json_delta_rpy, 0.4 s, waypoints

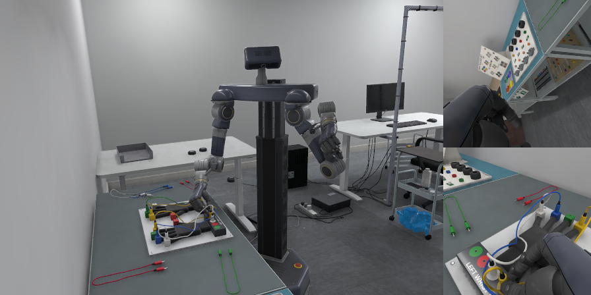R 530 -48 823, 11 56 -82, 98 -20 0, 0, tips 23 37 124, 22 50 125, 7 44 66, -10 41 58, -22 40 52. L 321 447 1075, 20 61 -76, -95 31 0, 11, tips 15 -28 125, 15 -65 125, 6 -44 74, -10 -41 66, -21 -39 60. Base. Camera 1606 673 1451, -83 -49 -25, -50 87 -4

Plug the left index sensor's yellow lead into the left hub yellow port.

{"right": {"position": {"x": 0.2, "y": 4.9, "z": 4.4}, "rotation": {"roll": 0.1, "pitch": 0.0, "yaw": 0.7}, "grip": 0.10, "thumb": {"thumb_x": -10.7, "thumb_y": -6.6, "thumb_z": -0.2}, "index": {"index_x": -6.8, "index_y": 15.5, "index_z": 0.3}, "middle": {"middle_x": 0.0, "middle_y": -1.4, "middle_z": 7.4}, "ring": {"ring_x": 0.0, "ring_y": -1.3, "ring_z": 7.2}, "little": {"little_x": 0.4, "little_y": -0.8, "little_z": 4.6}}, "left": {"position": {"x": 0.3, "y": 0.8, "z": -0.7}, "thumb": {"thumb_x": 0.0, "thumb_y": 0.5, "thumb_z": 0.3}, "index": {"index_x": -0.4, "index_y": 0.4, "index_z": 0.0}, "middle": {"middle_x": 0.0, "middle_y": -0.1, "middle_z": -0.1}, "ring": {"ring_x": 0.0, "ring_y": -0.2, "ring_z": -0.4}, "little": {"little_x": -0.2, "little_y": -0.4, "little_z": -0.4}}, "base": {"forward": 0.1, "left": 0.2, "turn_left": 0.0}}
